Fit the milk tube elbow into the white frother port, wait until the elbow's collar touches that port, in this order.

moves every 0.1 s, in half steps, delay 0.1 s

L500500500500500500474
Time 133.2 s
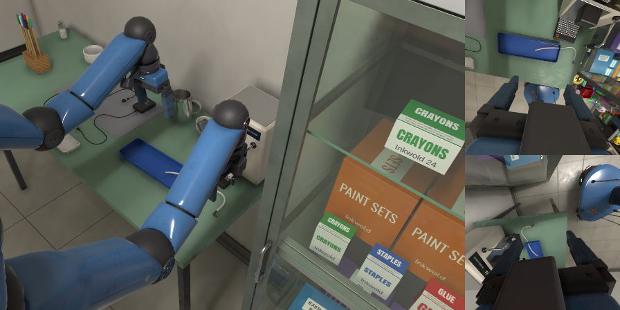C544 R507691418498600508440505420094e472661347 L458681477510599502580493440094e405651418

R504496498509496493500 L513496495504500498500
R510490497524490485500 L534492488511498495466
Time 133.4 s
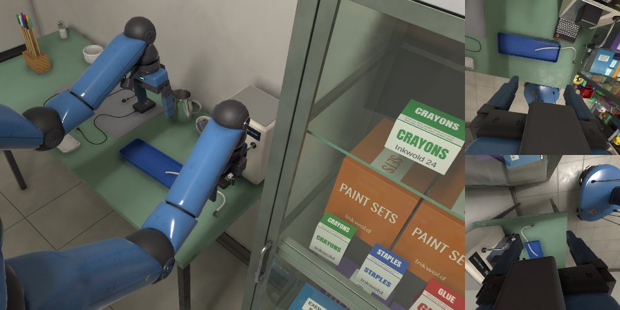C544 R507691418501599511441509420094e471662346 L459680476510599503580493440092e406652417

R511480491533484476500 L557486474517496492500
R512468483538482470500 L574478464521496490474
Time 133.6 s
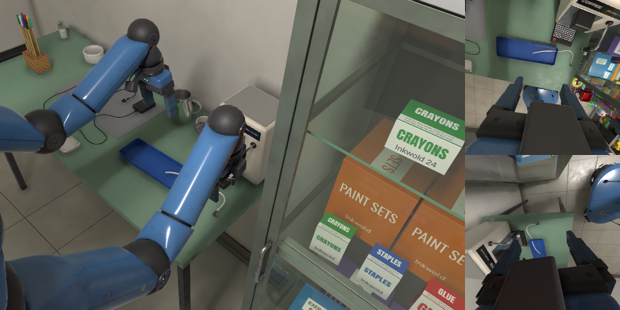C544 R508689417508597523447524418094e469667341 L465679474513599509580495441063e408653414

R509456475540482466500 L586472455526496485500
R506444468540482464500 L595466446528496481492
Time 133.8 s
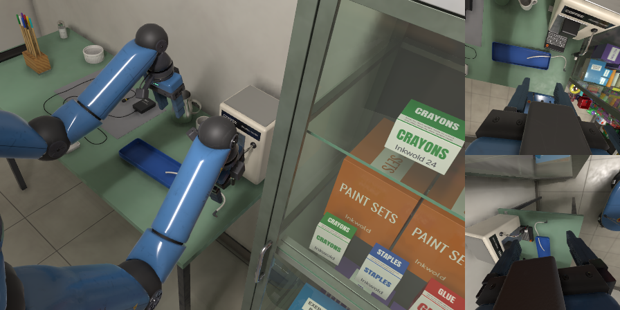C544 R510684415518590539457543420094e465673333 L475676469518597519581496442051e411654409

R498432462536482462500 L593462442527498479500
R493426455533484461500 L585462439523498478491
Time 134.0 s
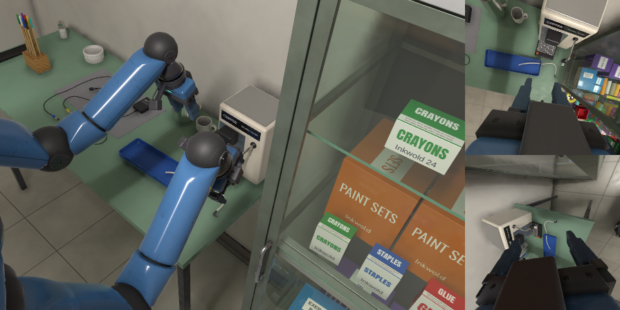C544 R510677410528580553470560425094e461678325 L485672463525592529581496442043e414656403

R489424452530488463500 L571464444519498478500
R487426452526492467500 L556466450514500479492
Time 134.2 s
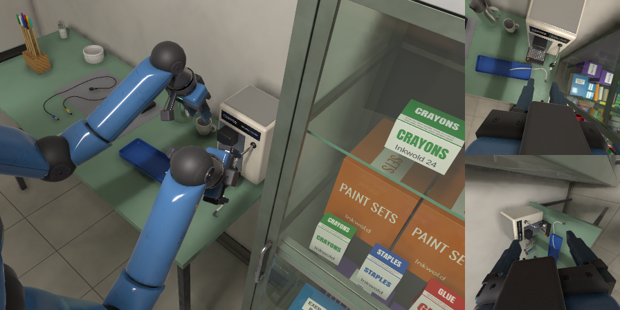C544 R508668405535569564483571432094e457682317 L494668456533587536581493442034e416657398

R486442460519494474500 L543474461512500485500
R491460475512496483500 L530480469509500489500
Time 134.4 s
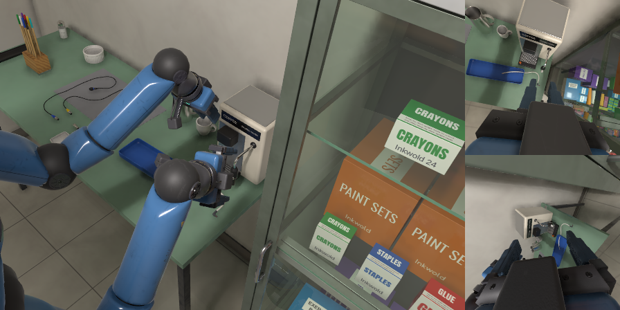C544 R507661400540559570493578438094e454683312 L499665452538584540581491442026e418658395

R495480487507498491500 L518488482505500492500
R498494498
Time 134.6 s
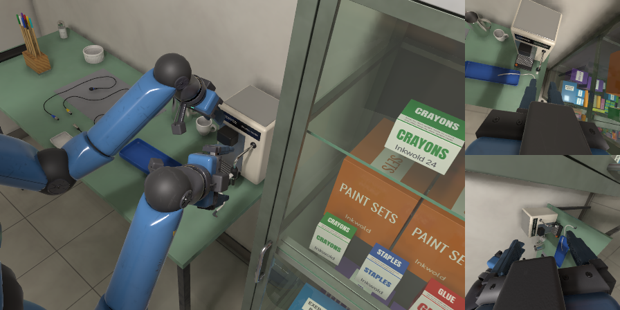C544 R506659398542556572497580440094e453684310 L501663449540582542581490442026e418658393

L502500500
hold
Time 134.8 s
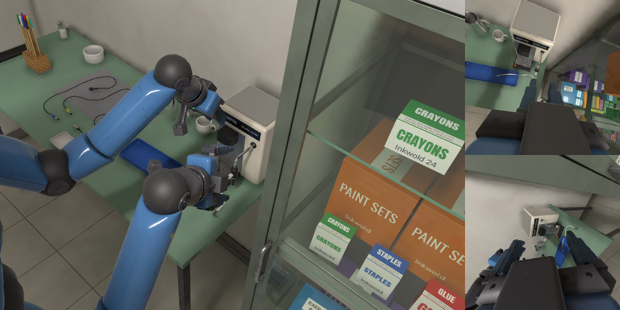C544 R506659398542555572497580440094e453684310 L501663449540581542581490442026e418658393

R500500500
R500500498 L498500498
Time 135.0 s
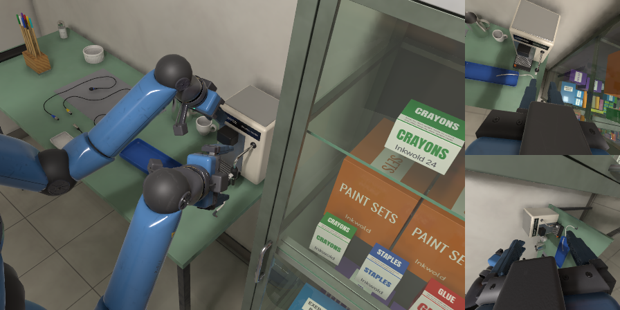C544 R506659399542556572497580440094e453684310 L501663449540581542581490442026e418658393

R500506498e500508500 L498506498e500508500
R500516500e500516500 L500514500e500516502
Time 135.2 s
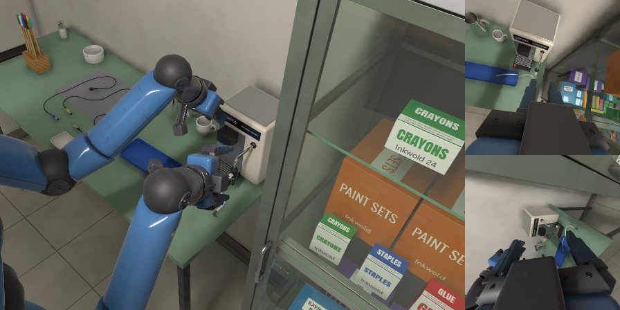C544 R506659398542555572497580440094e453685310 L501664449540581542581490442026e418659393

R500522500e500524500 L500522502e500524502
R500528500e500530502 L500528502e500530500
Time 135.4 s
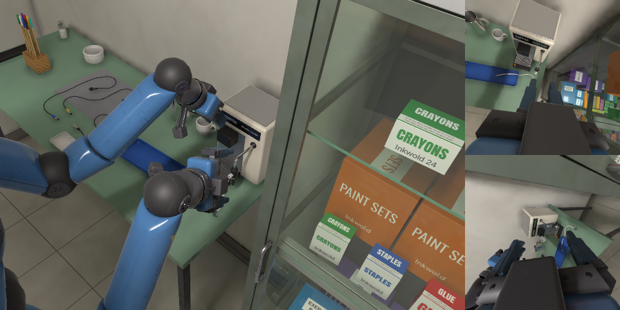C544 R506662398542556572497580440094e453687310 L501667449540581542581490442026e418662393

R500534500e500536502 L500536500e500536500
R500540500e500540500 L500542498e498540500
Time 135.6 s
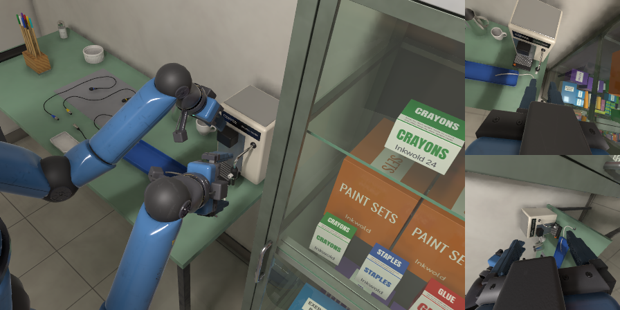C544 R506666398542556572497580440094e453691310 L501671449540581542581490442026e418666393

R500546500e496542496 L500546498e498544500
R498550500e495542493 L500550500e496544500
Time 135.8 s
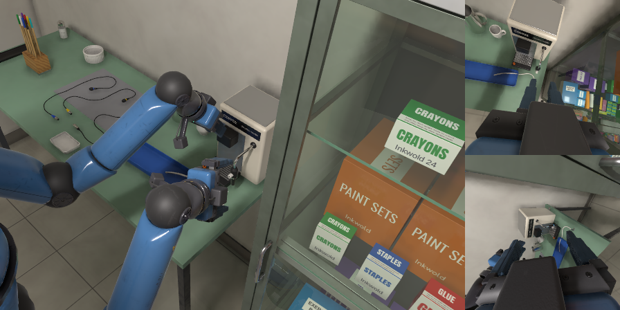C544 R506671399542556572497580440094e452696309 L501676449540581542581490442026e418671393

R498544500e498540496 L500544500e498542500
R500540500e500540498 L498540500e498540500
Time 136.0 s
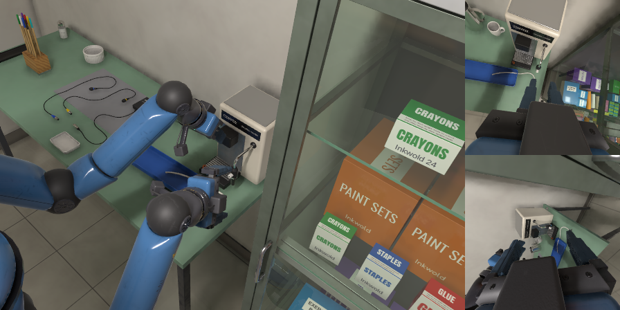C544 R506677398542556572497580440094e452701309 L501681449540581542581490442026e417675393

R500540500e500540500 L500538500e498540500
R500540498e500540500 L500540500e500540500
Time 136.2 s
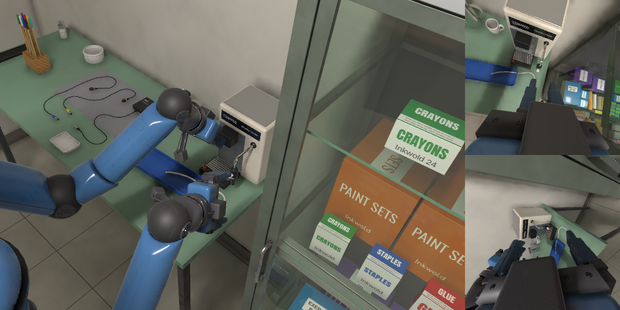C544 R506681399542556572497580440094e452705308 L501686449540581542581490442026e417680393

R500536498e502540502 L500536500e500540500
R500536500e502540502 L500538500e500540500
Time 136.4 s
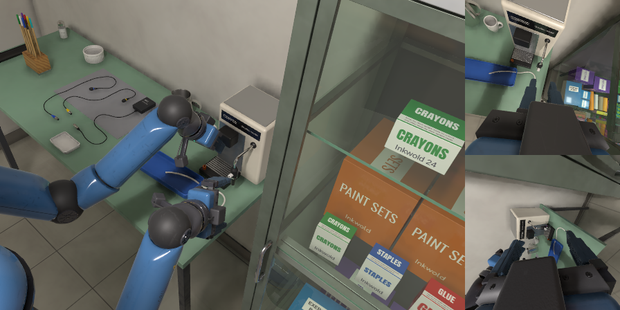C544 R506686398542556572497580440094e452710308 L501690449540581542581490442026e417684393

R500540500e500540500 L500540500e498540500
R498540500e500540500 L498540500e498540500
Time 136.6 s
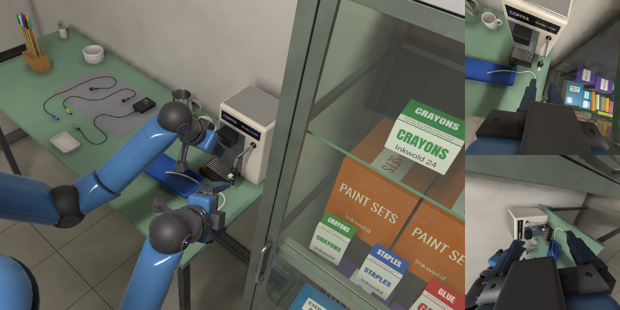C544 R506690398542556572497580440094e452714308 L501695449540581542581490442026e417689393

R498538500e500540502 L498538498e500540500
R500538500e500540500 L500538498e500540500
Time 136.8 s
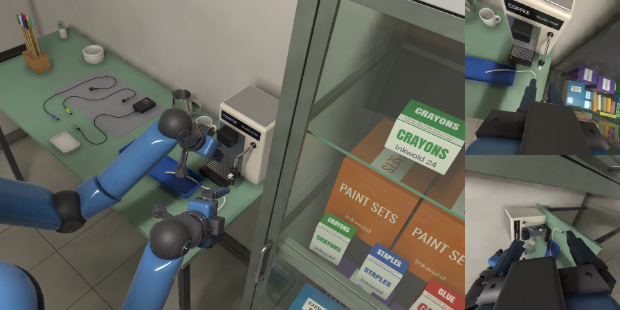C544 R506695398542556572497580440094e452719308 L501699449540581542581490442026e417694393

R500540500e500540500 L500538500e500540500
R500538500e502540502 L500538500e500540502
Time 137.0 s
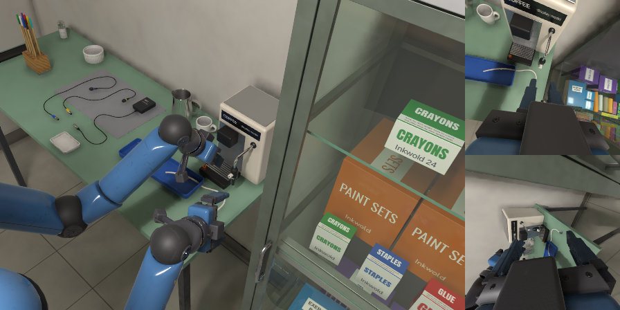C544 R506699398542556572497580440094e452723308 L501704449540581542581490442026e417698393

R500540500e500540500 L500540500e500540500
R500540500e500540500 L500540500e500540500
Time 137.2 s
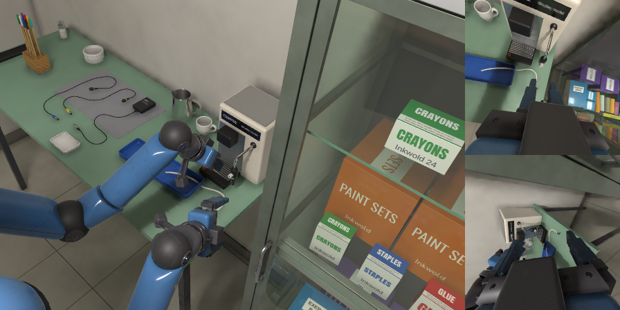C544 R506704399542556572497580440094e452728309 L501708449540581542581490442026e417703393

R500538500e500540500 L500538500e500540500
R500538500e500540500 L500540500e500540500
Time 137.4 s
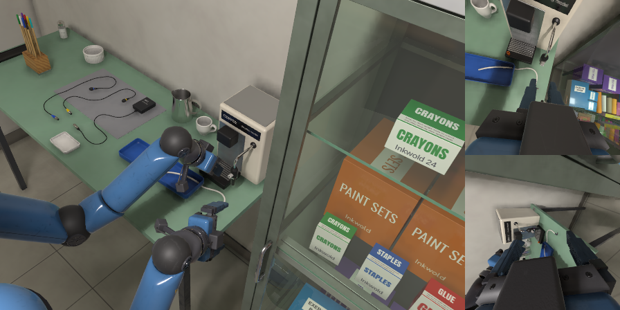C544 R506708399542556572497580440094e452732309 L501713449540581542581490442026e417707393

R500538498e500540500 L500538500e500540500
R498540498e500540500 L498540500e500540500
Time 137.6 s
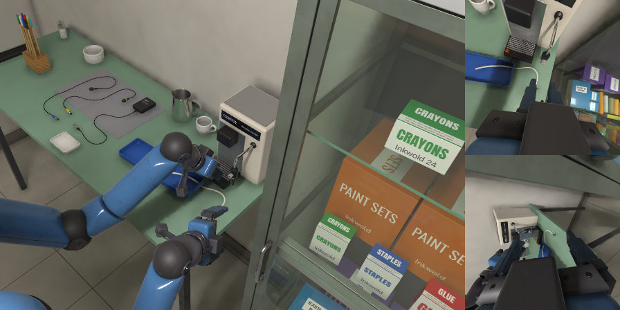C544 R506713398542556572497580440094e452737309 L501718449540581542581490442026e417712393

R498542500e500540500 L500540500e498542500
R500542500e500540500 L500542500e498542500
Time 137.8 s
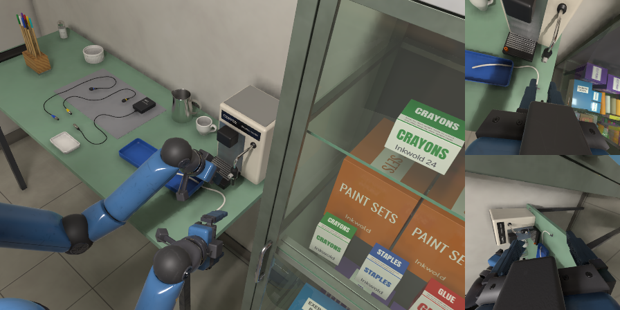C544 R506717398542556572497580440094e452741308 L501722449540581542581490442026e417716393

R500540500e500540500 L500540500e500540500
R500538500e500540500 L500538498e500540500
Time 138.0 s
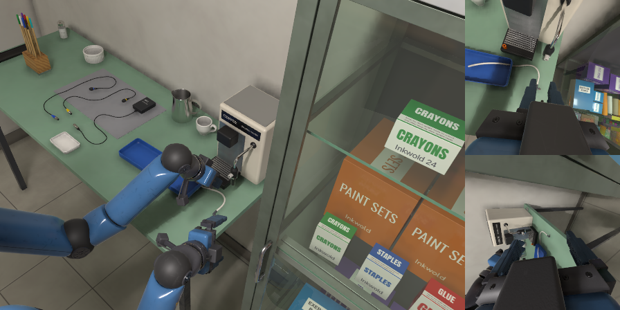C544 R506722398542556572497580440094e452746308 L501727449540581542581490442026e417721393

R500536500e502540502 L500536498e500540500
R500536500e502540502 L500538500e500540500
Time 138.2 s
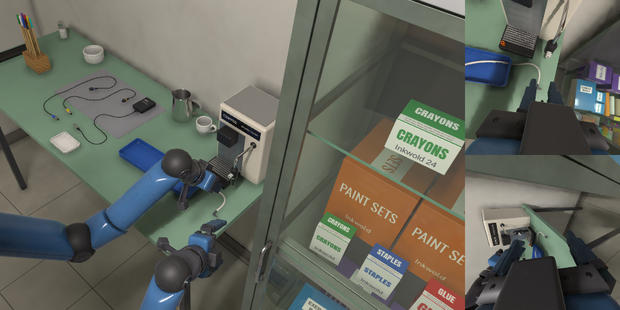C544 R506726398542556572497580440094e452750309 L501731449540581542581490442026e417725393

R500538500e500540500 L498538500e500540502
R500540500e500540500 L498540500e498540500
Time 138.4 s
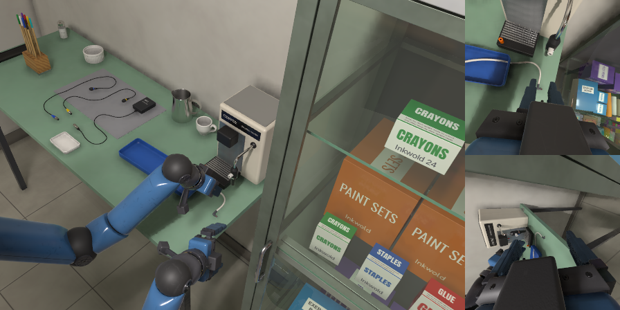C544 R506731398542555572497580440094e452755309 L501736449540581542581490442026e417730393

R498538500e500540500 L500538500e500540500
R498540500e500540500 L500538500e500540500
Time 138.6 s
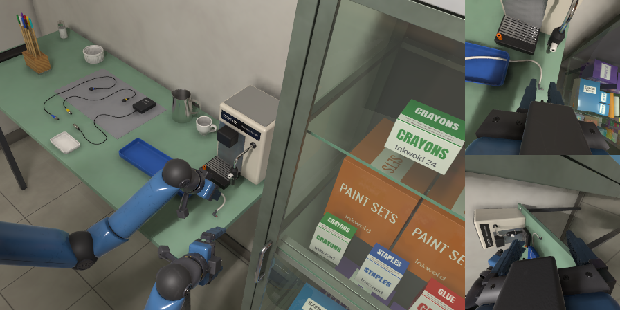C544 R506735398542556572497580440094e452759309 L501740449540581542581490442026e417734393

R500536500e502540502 L500536500e500538502
R500532498e503538506 L500532500e502538502
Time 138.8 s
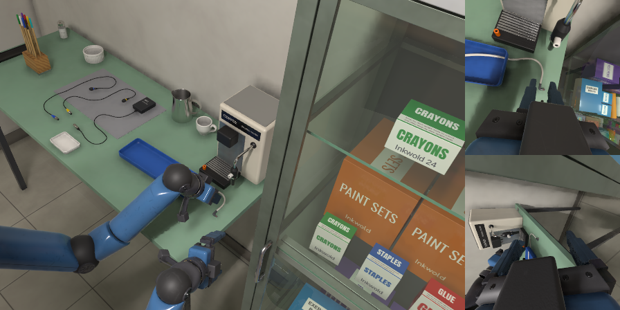C544 R506739399542556572497580440094e452764309 L501744449540581542581490442026e417739393

R500524498e505534507 L500524500e504532502
R500516500e504522504 L500516500e502520502
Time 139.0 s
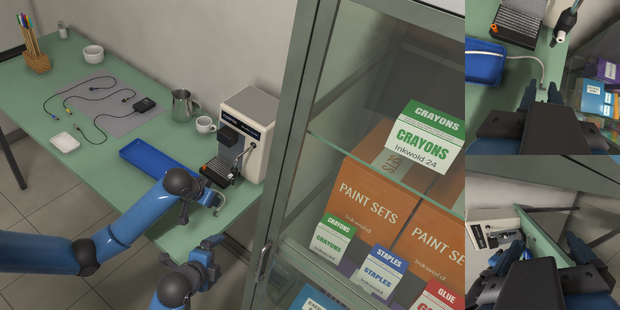C544 R506742398542556572497580440094e453768310 L501747449540581542581490442026e418742393

R500510500e500510500 L500508500e500510500
hold
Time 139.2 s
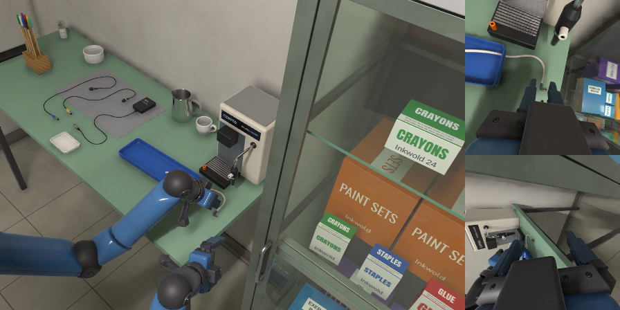C544 R506743398542556572497580440094e453769310 L501748449540581542581490442026e418743393

hold
R500500500 L504510502500500500491
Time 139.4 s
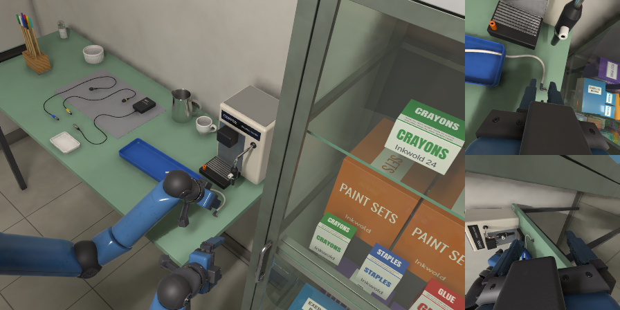C544 R506744398542556572497580440094e453769310 L501748449540581542581490442026e418743393

L508522505
L509532505
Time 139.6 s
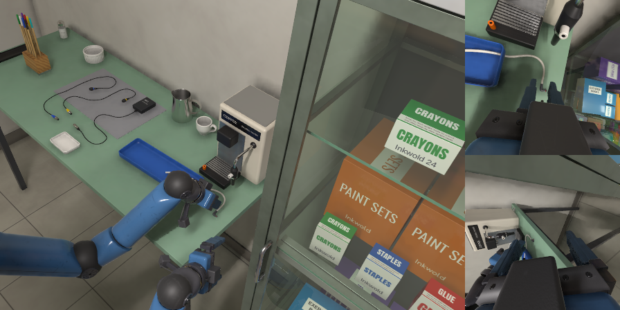C544 R506744398542556572497580440094e453769310 L502750450540581542581490442019e418744393

L511534505
L509530505
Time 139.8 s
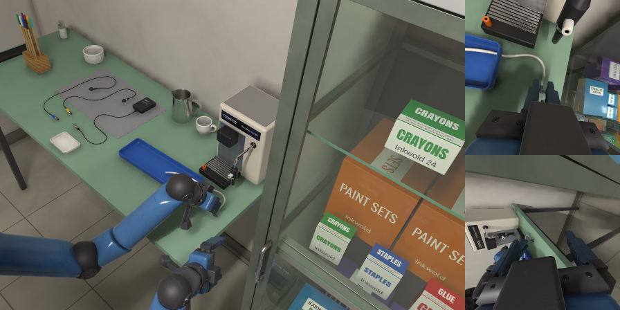C544 R506744398542556572497580440094e453769310 L503754451540582542581490442017e417744393

L506526505500500498495
L504520502
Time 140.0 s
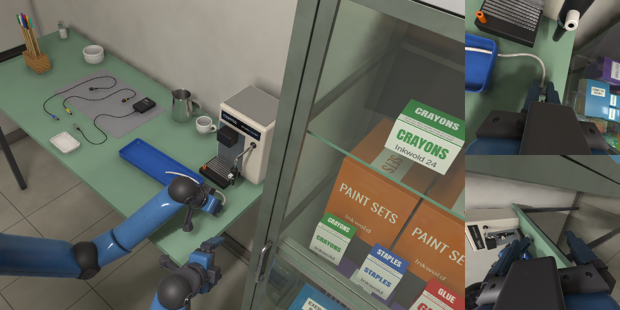C544 R506744398542556572497580440094e453769310 L504757451541581542581490442012e417745393

L504514500
L502508500
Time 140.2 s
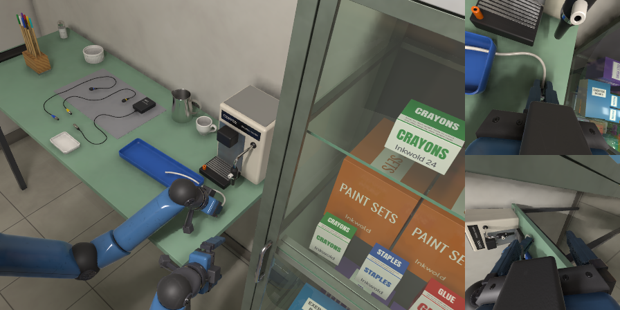C544 R506744398542556572497580440094e453769310 L505759451541581542581489442012e417745392

L500506500
hold
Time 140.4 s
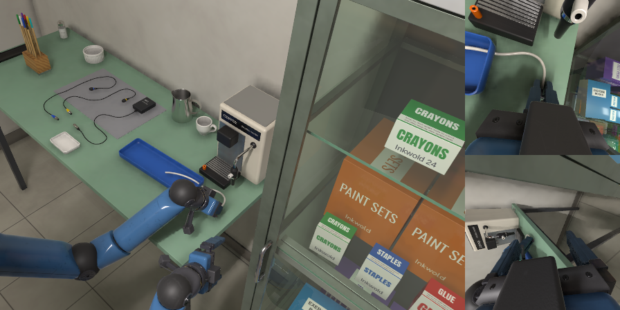C544 R506743398542555572497580440094e453769310 L505759451541581542581489442012e416745392

hold
L500506500498500502488
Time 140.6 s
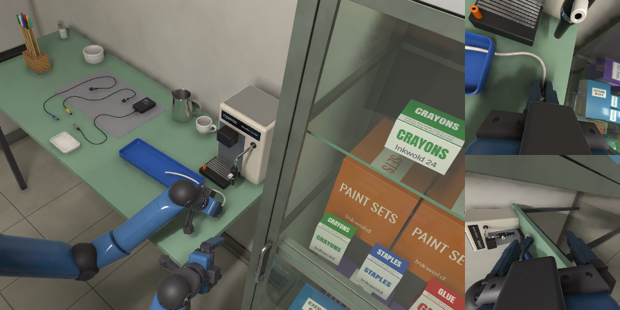C544 R506743398542556572497580440094e453769310 L505759451541581542581489442012e416745392

hold
hold
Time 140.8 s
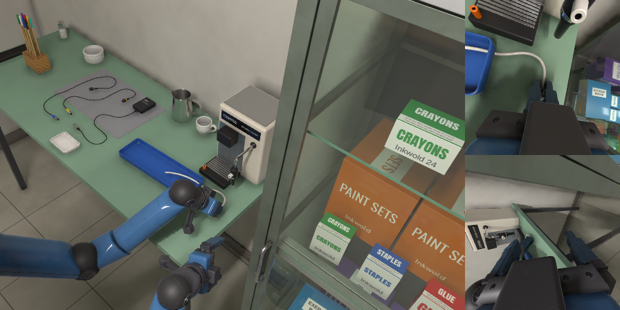C544 R506744398542556572497580440094e453769310 L505759451541581542581489442012e417745393

hold
hold
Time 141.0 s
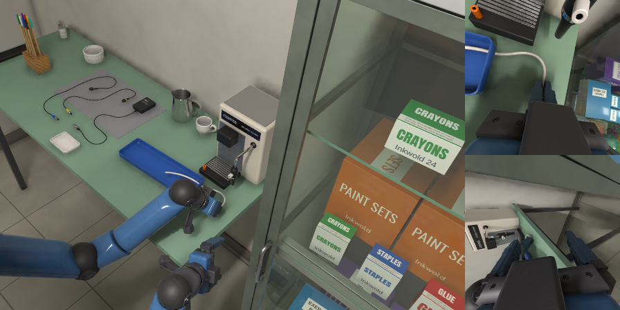C544 R506743398542556572497580440094e453769310 L504759451541581542581489442006e417745393

hold
R500500500
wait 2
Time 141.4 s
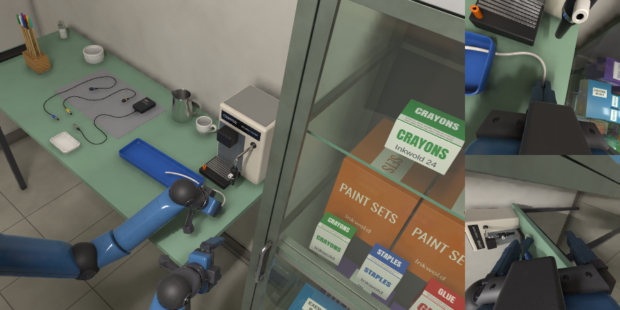C544 R506743398542555572497580440094e453769310 L504759451540581542581490442006e417745393

hold
L502488498
L504468498498500498500
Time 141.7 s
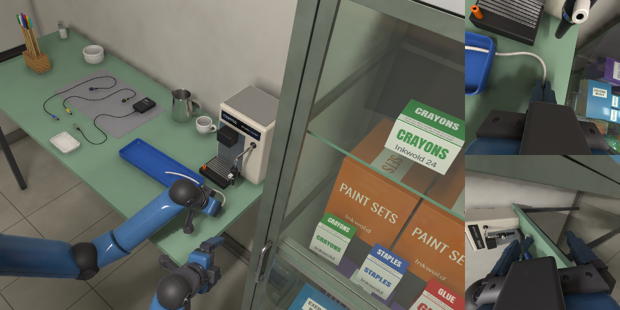C544 R506744398542556572497580440094e453769310 L505758451540582541581489442006e417744393

L504444500491494495500
L502436502479486492500
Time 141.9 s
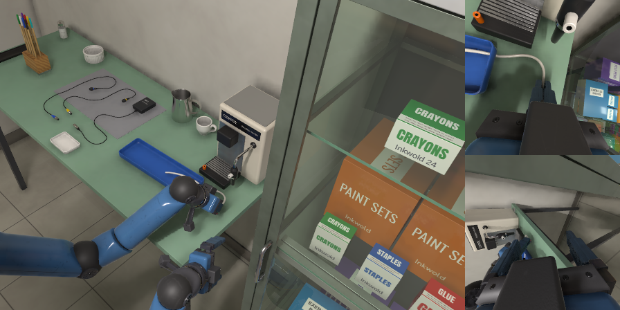C544 R506744398542556572497580440094e453769310 L505753451541582540582486444006e419742394

L502450500464476484500
R500500500 L504474498452470480500
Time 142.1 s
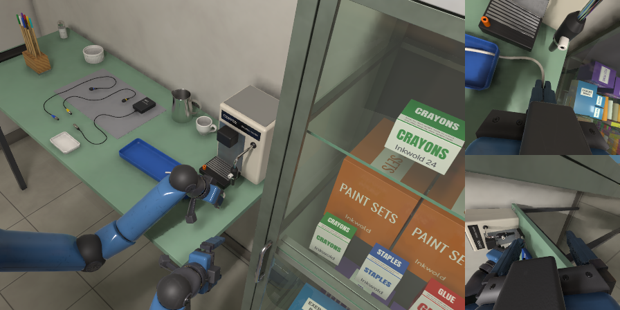C544 R506743398542556572497580440094e453769310 L505747451543584532585474454006e421738398

L504488498448468482500
L502494500447466484500
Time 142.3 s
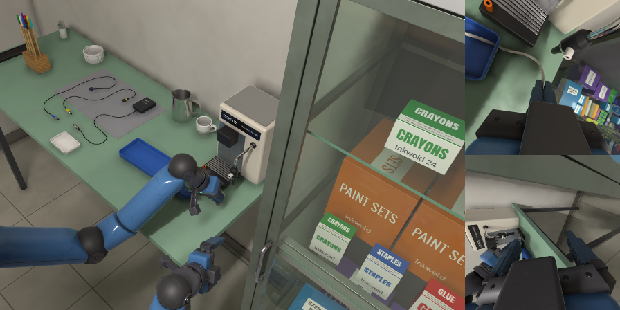C544 R506744398542556572497580440094e453769310 L506745451546587521588461472006e421735402

L502498498447464484500
L502498498445464486500
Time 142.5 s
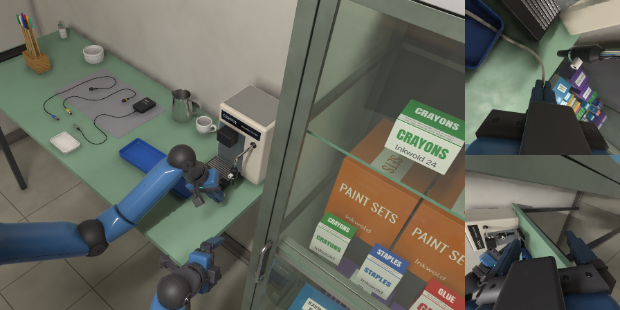C544 R506744398542556572497580440094e453769310 L506745451549587510587452493006e421733405

L500498500445466490500
L498496502444466494500
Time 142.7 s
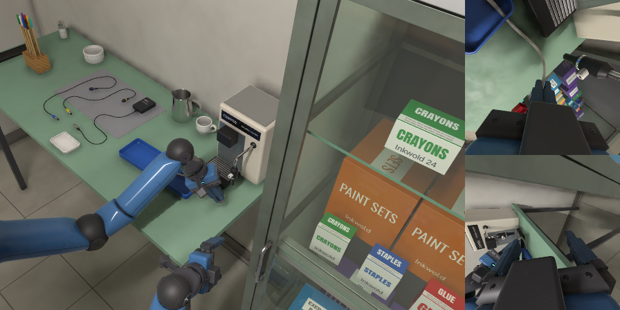C544 R506744398542556572497580440094e453769310 L506745451552586498585449516006e420731409

L498494502444466496500
L498490504444466496500
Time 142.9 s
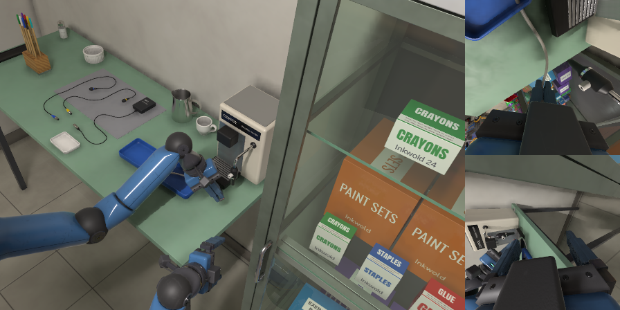C544 R506744398542556572497580440094e453769310 L506744451554583486580454538006e419729412

L497488508444466498500
L497486510444468500500
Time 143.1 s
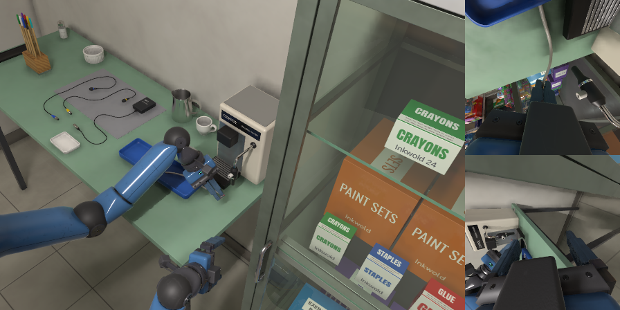C544 R506744398542556572497580440094e453769310 L506743452557578476574464557006e418726416

L499484512448472500500
L500486516453474503500
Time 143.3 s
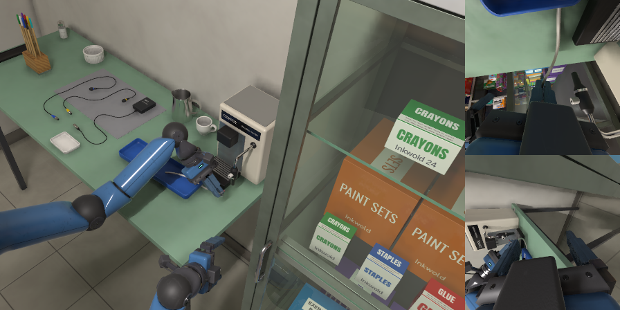C544 R506744398542556572497580440094e453769310 L506741453560572467566477571006e417724419

L502488516462480502500
L502490516472484501500
